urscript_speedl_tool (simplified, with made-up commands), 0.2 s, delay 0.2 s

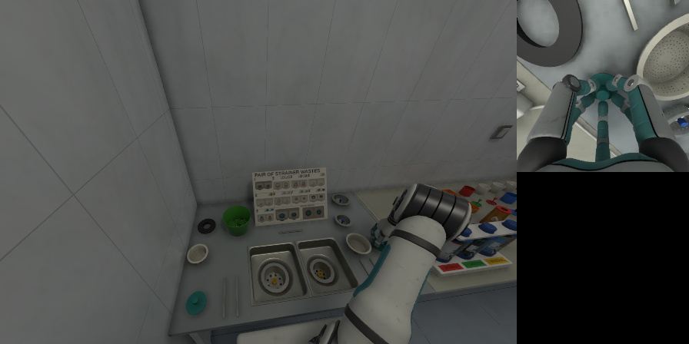R 598 761 495, 0 100 -1, -20 1 98, 29, tips 0 -22 147, 21 -7 146, 13 18 147, -13 18 146, -21 -7 146. Base. Camera 1649, 0 57 82, 100 0 0

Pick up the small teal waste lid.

speedl(in_tool([0.000, 0.000, 0.000, 0.00, 0.00, 0.00]), a=5)
rq_move(250)
set_thumb([0.000, 0.017, 0.000])
set_index([-0.015, 0.009, 0.001])
set_middle([-0.012, -0.016, 0.001])
set_ring([0.011, -0.015, 0.001])
set_little([0.017, 0.008, 0.001])
set_base([0.000, 0.000, 0.00])
